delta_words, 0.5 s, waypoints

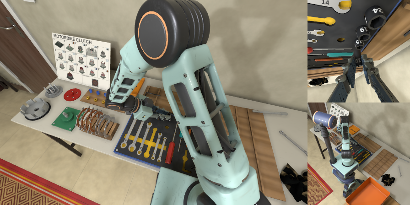R 60 578 362, 74 66 16, -22 0 98, 17. Base. Camera 679, 0 80 61, 100 0 0

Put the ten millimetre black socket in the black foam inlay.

R left 6 down 23 near 33 tipaway 1 tipright 6 close 7 B500500500
